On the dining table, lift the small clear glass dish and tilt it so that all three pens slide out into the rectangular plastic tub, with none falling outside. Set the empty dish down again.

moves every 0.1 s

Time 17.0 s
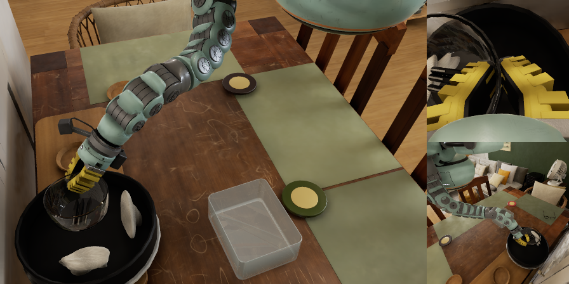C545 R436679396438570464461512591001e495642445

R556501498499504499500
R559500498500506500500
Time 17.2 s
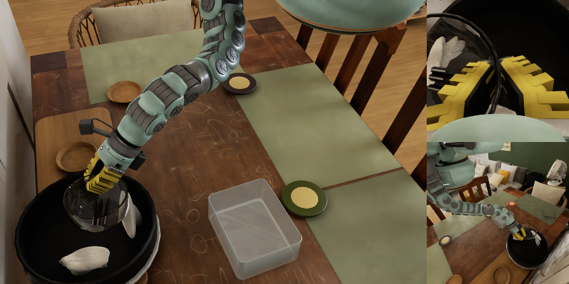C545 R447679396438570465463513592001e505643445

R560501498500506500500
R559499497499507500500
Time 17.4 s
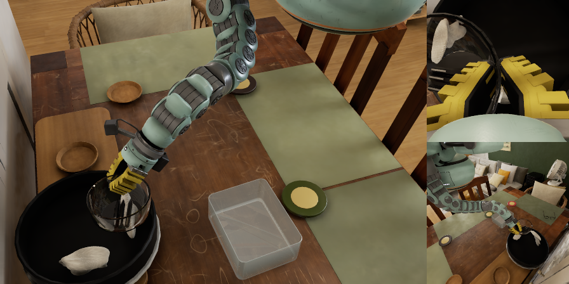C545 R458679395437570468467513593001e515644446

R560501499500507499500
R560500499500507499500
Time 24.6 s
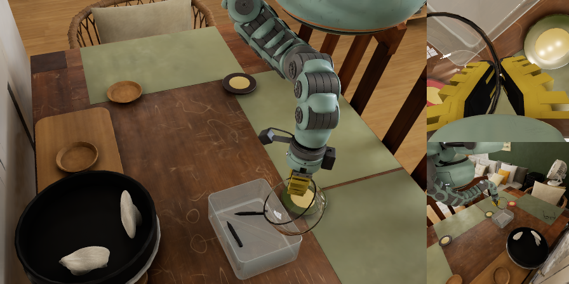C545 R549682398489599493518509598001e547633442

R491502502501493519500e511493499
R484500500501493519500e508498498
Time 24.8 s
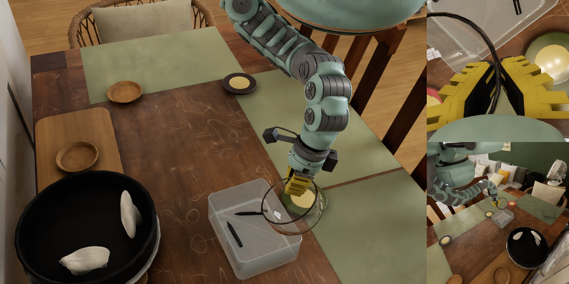C545 R547683399477597493511510599001e549631441

R474499499500494520500
R466498498500494520500
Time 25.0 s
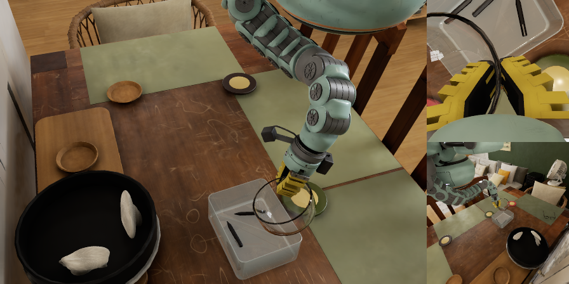C545 R541683398464593492506511599001e550632441

R459497499499494519500
R452494497499494520500
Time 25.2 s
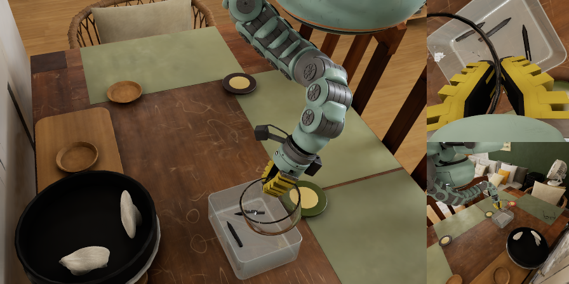C545 R533682398453587490500512599001e550634442

R446493498498494520500
R445493497498494519500
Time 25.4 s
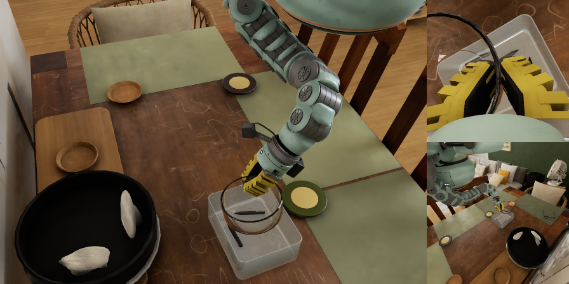C545 R522681397442580487494512599001e549637444

R444494498498494516500
R443494498498494512500
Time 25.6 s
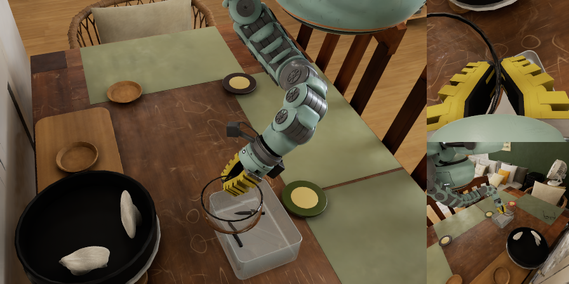C545 R511680397434573483489512599001e546641445

R441496499498493507500
R441499500499493503500
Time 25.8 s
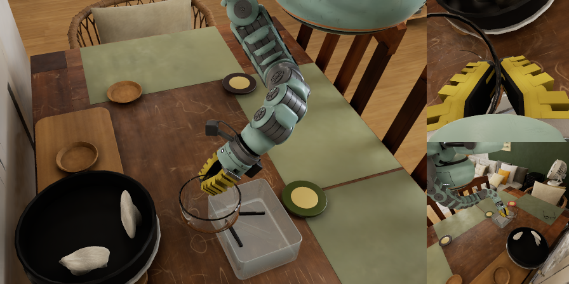C545 R499679396432571480483512598001e541644447

R441498500499493501500
R442499501499493500500
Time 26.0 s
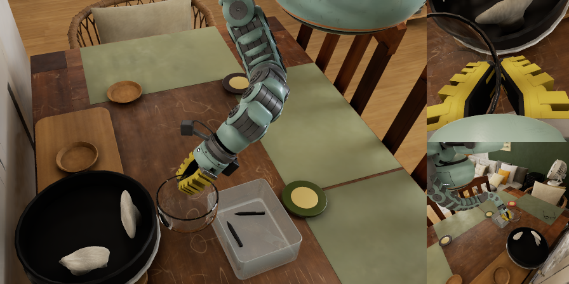C545 R488679396433571477479512597001e535646448

R442499501499493500500
R442500501499493500500
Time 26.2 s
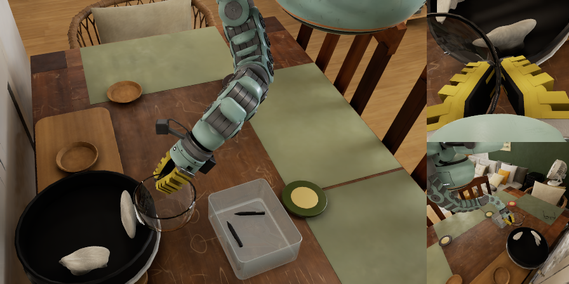C545 R476679397434571473474512596001e528647448

R442499501499493500500
R442499502499493500500
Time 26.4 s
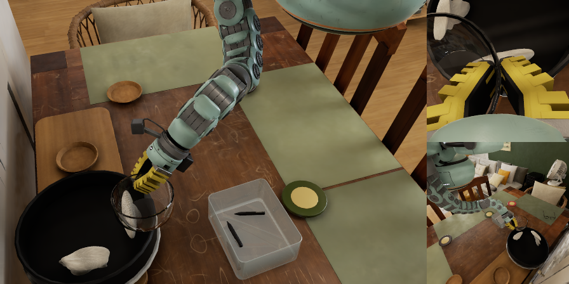C545 R465679397436571470470512594001e520648448

R442499502499493500500
R442500502499494500500
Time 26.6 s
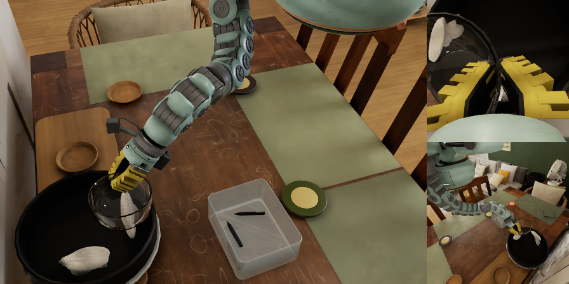C545 R453679397437570468465512593001e511648448

R445499502499495500500
R449499502499496499500
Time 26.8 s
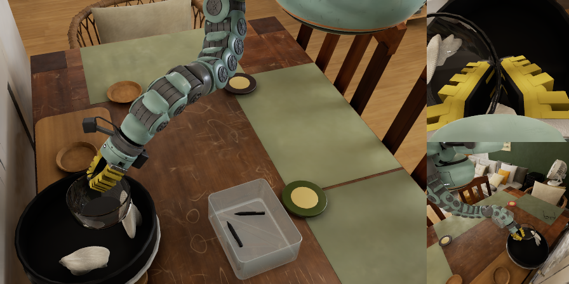C545 R442679398438570466463512592001e502647448

R455503502
R464510500
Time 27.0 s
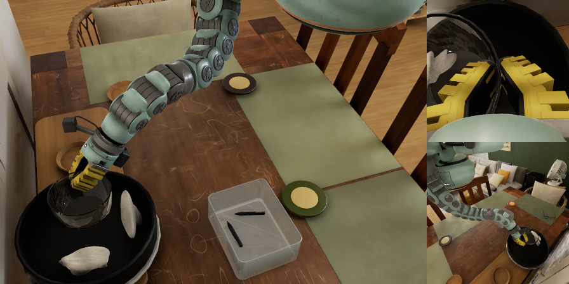C545 R433680398438570465461512591001e494646448

R478521499
R492531499
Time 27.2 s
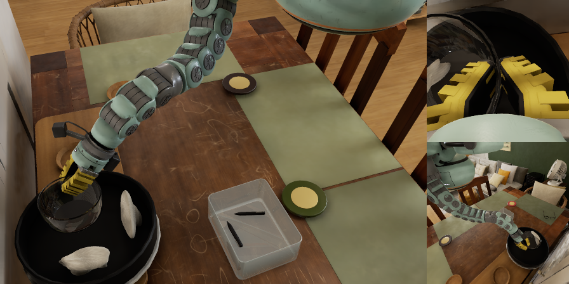C545 R429685398438571465462512592001e488646448

R500535500
R502533499
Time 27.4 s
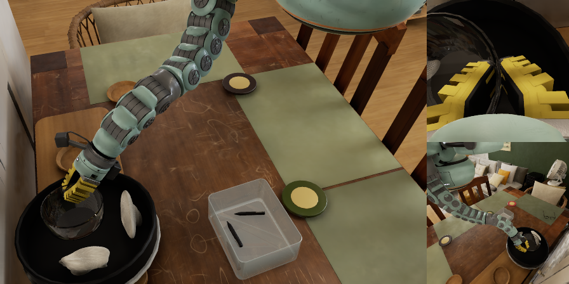C545 R429692398438570465461512591001e487647448

R502528499
R502524499
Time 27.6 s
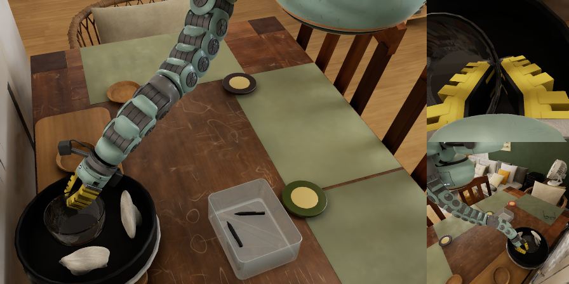C545 R429697398438570464461512591001e485648448

R502516498
R500509499
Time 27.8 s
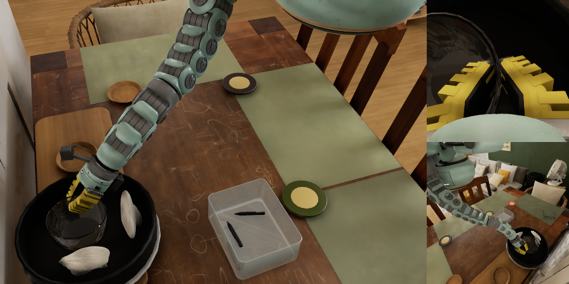C545 R429700398439570464461513591001e484648448

R501504499
hold
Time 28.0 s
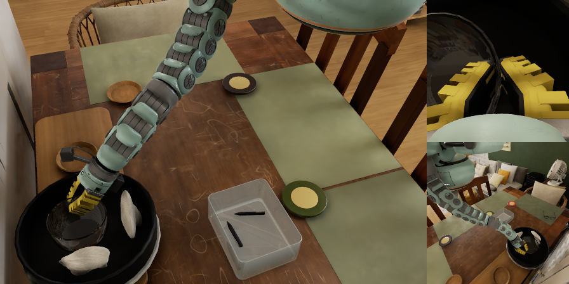C545 R429701398439571464461513591001e484648447

hold
R500500500500500500500
hold
R500500500500500500530
hold
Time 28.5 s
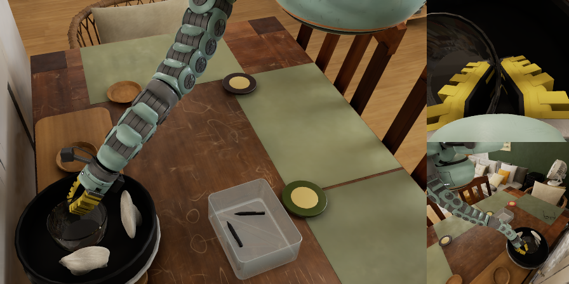C545 R429701398439571464461513591001e484648447

hold
hold
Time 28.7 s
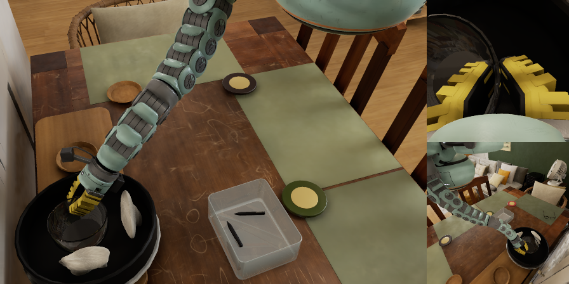C545 R429700398439571464461513591012e484648447

hold
hold
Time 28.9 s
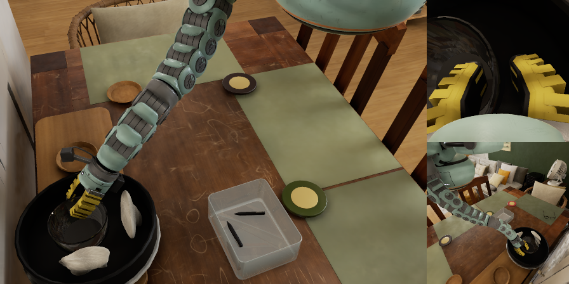C545 R429701398439571464462513591030e484648447

hold
hold
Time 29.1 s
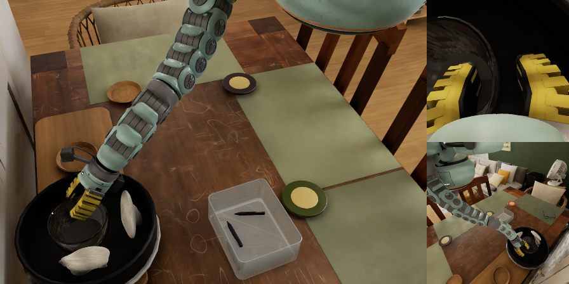C545 R429701398439571464462513591037e484648447

R500498500
R501493501
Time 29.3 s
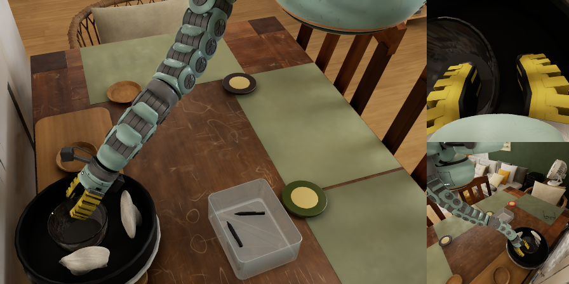C545 R429700398439571464462513591037e484648447

R503484502
R506473503
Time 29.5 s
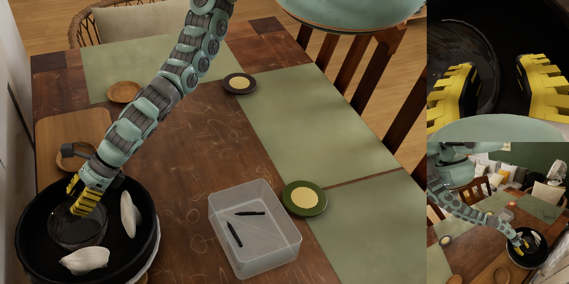C545 R430697399439571464461513591037e486649448

R507462504500500501500
R509458505
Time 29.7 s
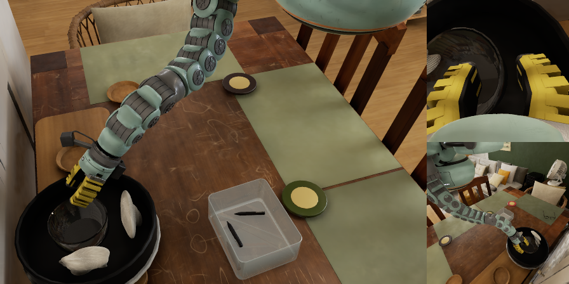C545 R432689400439570464461513591037e489649449

R510456506
R511457506
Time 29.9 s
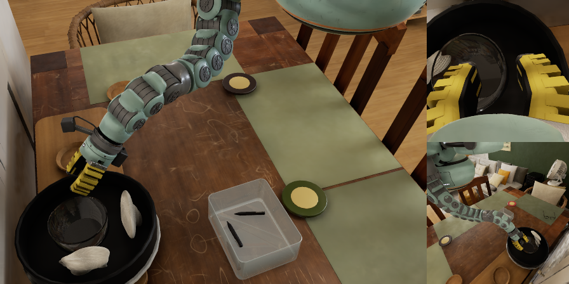C545 R434680401439570464461513591037e493647450

R511462505
R508472504
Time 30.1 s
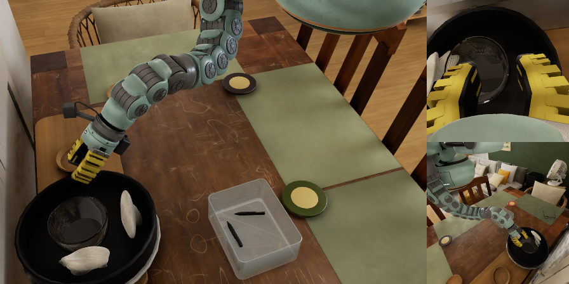C545 R436672402439570464461513591037e496645449

R505484502
hold
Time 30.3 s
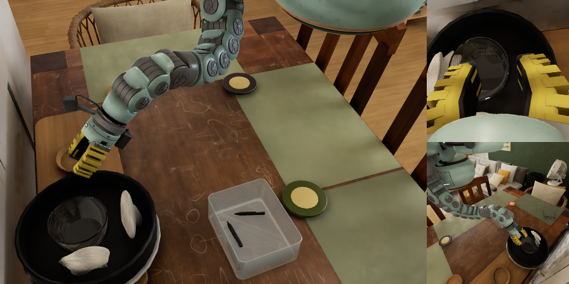C545 R437670402439570464461513591037e497644449

R501499500
hold
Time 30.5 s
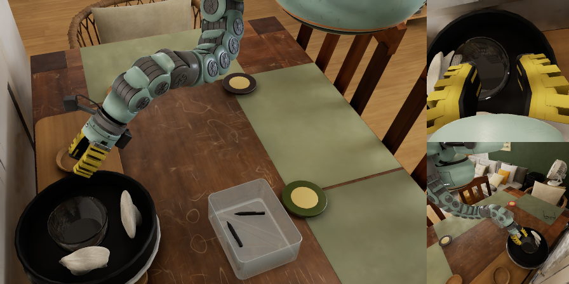C545 R437670402439570464461513591037e497644449

hold
hold
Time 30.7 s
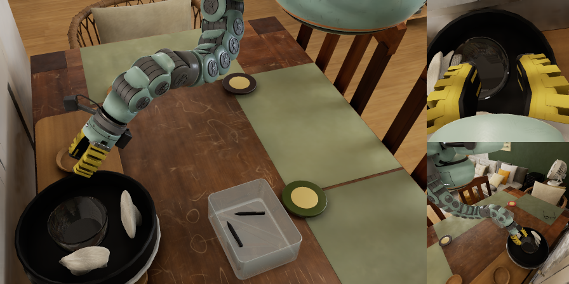C545 R437670402439570464461512591037e497644449

hold
hold
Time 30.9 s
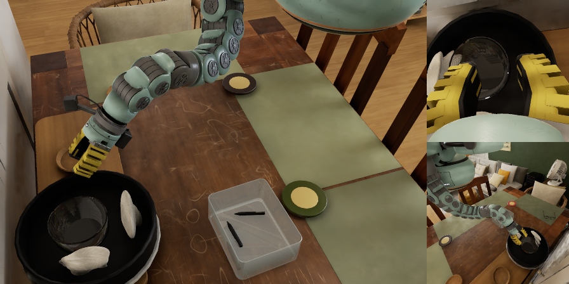C545 R437670402439570464461512591037e497644449

hold
hold
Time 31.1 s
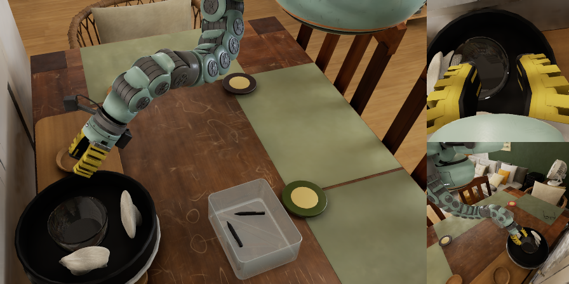C545 R437670402438570464461512591037e497644449

hold
hold
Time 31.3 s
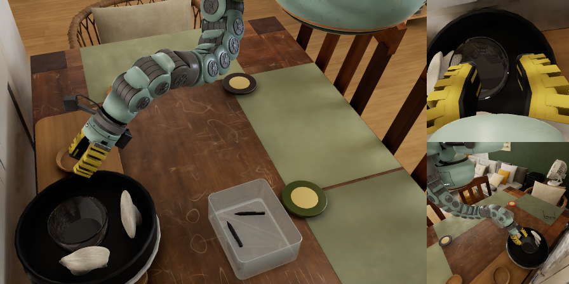C545 R437670402439570464461512591037e497644449

done
